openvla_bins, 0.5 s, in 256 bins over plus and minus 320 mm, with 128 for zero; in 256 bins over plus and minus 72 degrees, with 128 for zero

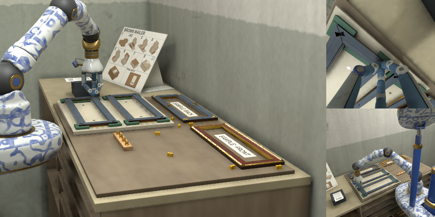R -292 -65 2268, 0 97 25, 87 -12 47, 0, tips 0 -5 146, 7 4 147, -5 4 146. Base. Camera 554, 0 -97 -25

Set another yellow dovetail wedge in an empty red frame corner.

137 123 119 128 137 130 30 128 119 130 136 133 131 119 133 131 128 128 128
